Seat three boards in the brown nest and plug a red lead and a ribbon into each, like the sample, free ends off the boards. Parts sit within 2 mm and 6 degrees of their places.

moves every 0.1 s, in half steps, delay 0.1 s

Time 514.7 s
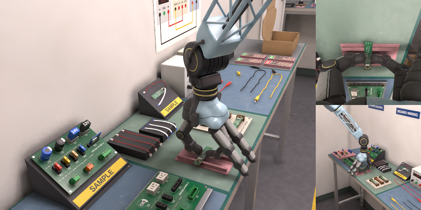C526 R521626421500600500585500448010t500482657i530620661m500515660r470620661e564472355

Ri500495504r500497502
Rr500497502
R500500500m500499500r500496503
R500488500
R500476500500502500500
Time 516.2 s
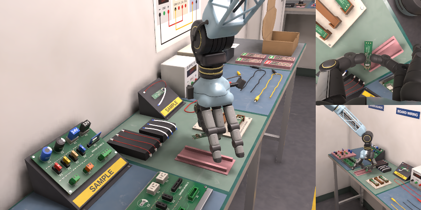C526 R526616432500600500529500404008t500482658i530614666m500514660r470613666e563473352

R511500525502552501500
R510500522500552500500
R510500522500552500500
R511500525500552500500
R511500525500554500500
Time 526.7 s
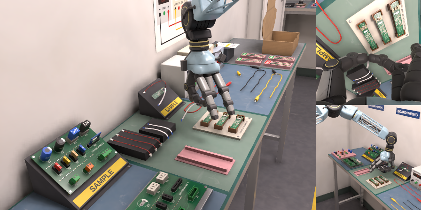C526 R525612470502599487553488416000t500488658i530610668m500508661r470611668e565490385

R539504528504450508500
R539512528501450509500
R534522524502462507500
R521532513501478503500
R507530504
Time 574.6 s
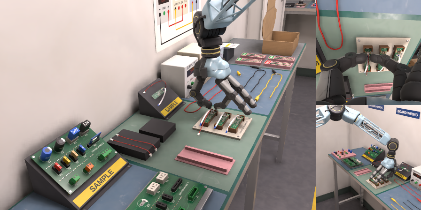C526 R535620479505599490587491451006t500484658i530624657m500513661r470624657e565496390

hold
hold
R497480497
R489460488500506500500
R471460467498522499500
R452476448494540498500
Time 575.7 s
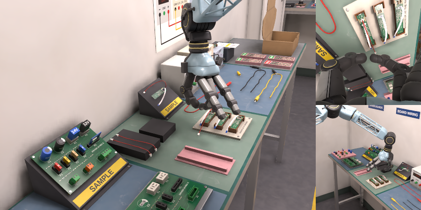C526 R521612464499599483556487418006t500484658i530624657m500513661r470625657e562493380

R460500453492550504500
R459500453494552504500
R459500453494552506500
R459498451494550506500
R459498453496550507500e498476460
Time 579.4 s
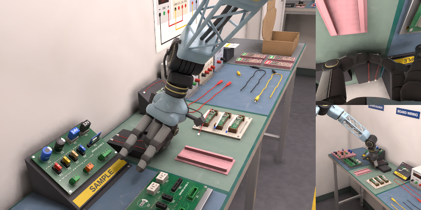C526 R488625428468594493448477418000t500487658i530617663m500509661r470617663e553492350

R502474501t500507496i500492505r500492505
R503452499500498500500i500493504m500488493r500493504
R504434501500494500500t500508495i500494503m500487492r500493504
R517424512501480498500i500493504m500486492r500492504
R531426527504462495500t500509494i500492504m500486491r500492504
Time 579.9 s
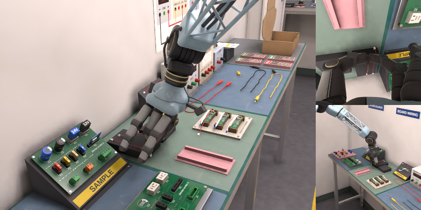C526 R489616428468594493450477417000t500487658i530605671m500508661r470606671e556486349

R549454543504452493500i500492504r500493504
R560484553506450494500
R564498556506450496500
R562500554506450496500i500498501r500497501
R559500551508448496500
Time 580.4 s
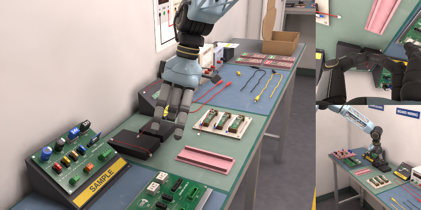C526 R502605439476596486488483402000t500487658i530597675m500508661r470597676e560480359

R556500548508448496500
R554500547508450496500
R556500548507450498500
R558500548508450501500
R558498548508450501500
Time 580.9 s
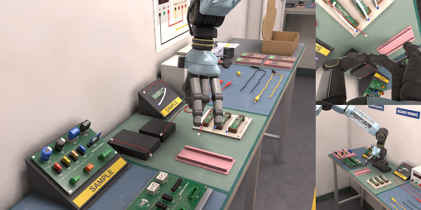C526 R518605452487598484536489407000t500487658i530596676m500508661r470594676e564480370

R560498549508450501500
R563502552508450501500
R570502556508450502500
R572504557508454502500
R560526549506464502500
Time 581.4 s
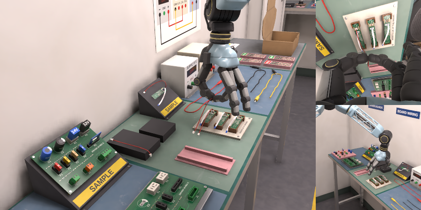C526 R536606466492599486575497434000t500487658i530596676m500508661r470594676e570478381

R543550537504474501500
R521556519
R508544507
R501524498500500500500
hold
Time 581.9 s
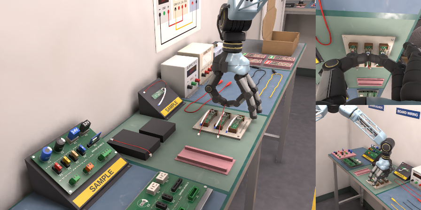C526 R546615474493599487587499451000t500487658i530596676m500508661r470594676e572482390

hold
hold
hold
hold
R499508502
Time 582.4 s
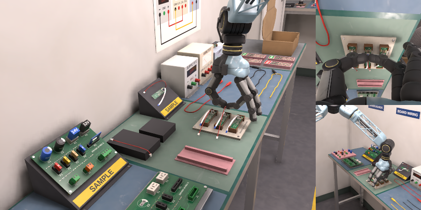C526 R546617474493599487587499451000t500487658i530596676m500508661r470594676e572483391

R499516504
R501518504
R501510503
R501506498
R499506497
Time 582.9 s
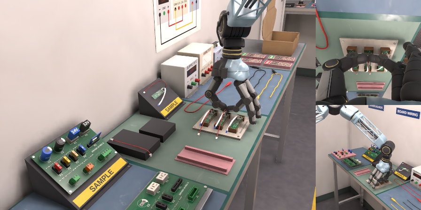C526 R546620475494599487587499451000t500487658i530596676m500508661r470594676e571485392

hold
R500502500
hold
hold
R502502501
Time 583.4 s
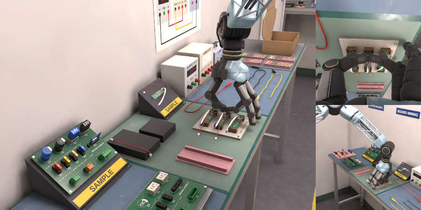C526 R546621475493599487587499451000t500487658i530596676m500508661r470594676e571486392

R503502499
R503502499
R503502499
R503502497
R503502497
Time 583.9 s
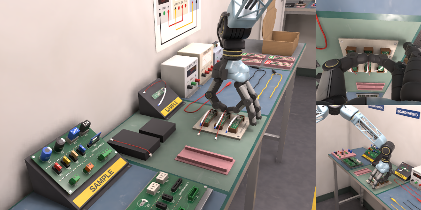C526 R546621475493599487587499451000t500487658i530596676m500508661r470594676e571485392

hold
R503502499
R501502498499502502500
R499502497497500501500
R498500499495500503500
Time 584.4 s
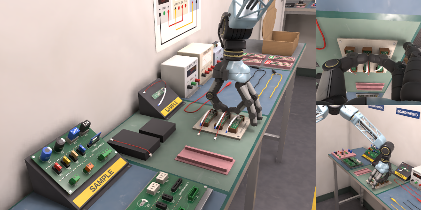C526 R547622474493599487587500450000t500487658i530596676m500508661r470594676e571485392

R498500499495500503500
R498500499
R498500499495500503500
R498502499492500504500
R497502501492498504500
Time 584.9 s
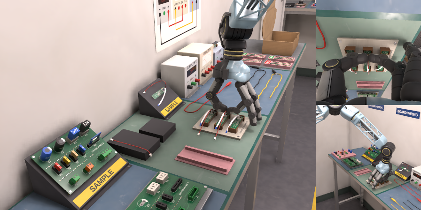C526 R546621474491598483587500450000t500487658i530596676m500508661r470594676e573486395

hold
R498500499499500502500
hold
hold
hold
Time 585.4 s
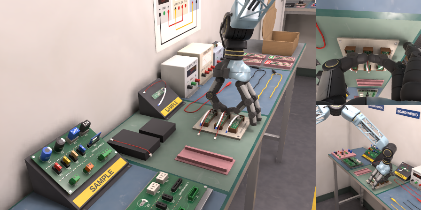C526 R546622474489597480587500451000t500487658i530596676m500508661r470594676e574486397

hold
hold
hold
hold
R498502499495500503500t500508495i500499501m500487492
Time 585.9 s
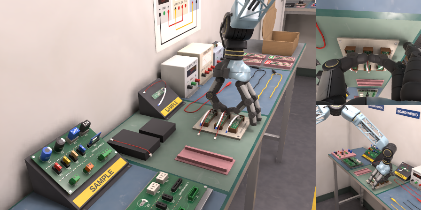C526 R546622474489597480587500451000t500487658i530596676m500508661r470594676e574486397

R499504502490500505500t500506497i500499500m500491495
Rt500502499m500497499
Rt500499500i500501500m500501500
hold
Rt500498500i500501500m500501500
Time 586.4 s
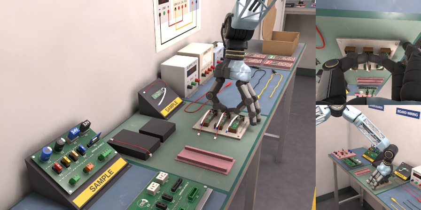C526 R546622474487596476587500451000t500487658i530595676m500509661r470594676e575487400

Rt500498500m500502500
Rt500495500m500504500
Rt500495500m500505500
Rt500498500
Ri500513493r500514493
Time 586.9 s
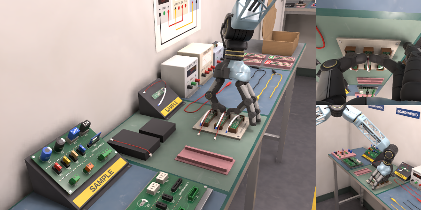C526 R546622474487596476587500451006t500484658i530596676m500512660r470594676e575487400

Rt500501500i500517490r500517491
R499496497509500492500t500501500i500518489m500499500r500517490
R497494495519500485500i500516489r500516489
R494492492525500483500i500513490r500514490
R497494495523500482500r500510492
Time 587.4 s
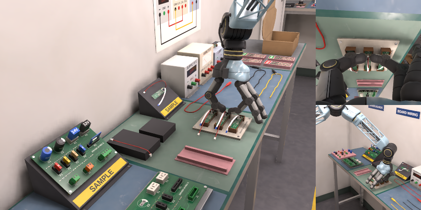C526 R546622474492598482587498451007t500484658i530616664m500514661r470614665e572487395

R498496499514500488500
Ri500505496r500502498
Rr500504496
Rt500502500i500503497m500498500r500504497
Rt500505500i500501499m500494500
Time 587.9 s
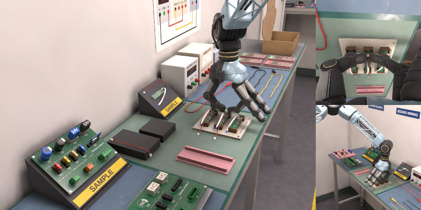C526 R546621474500600493587496450006t500484658i530624658m500513660r470621660e567487386

hold
Rt500505500m500495500
Rt500500499m500499499
R501504498t500502498i500497503m500495497r500497502
R501510498t500502498i500493506r500493506
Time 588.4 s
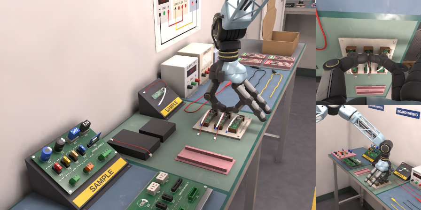C526 R545621474500600493587496450000t500488659i530625657m500509661r470624657e567487386

R500512500i500493506r500493506
R500514500i500493505r500492506
R500520500i500493505r500492506
R500524500i500493505r500492506
R501528498i500492505r500492505
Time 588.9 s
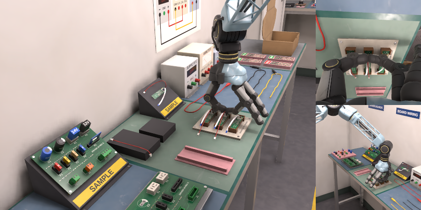C526 R545622474500600493587497450000t500489656i530615664m500507658r470614665e567488387

R501528498
R501528498i500495503
R501526498i500497502r500498501
R503516499
R503504499
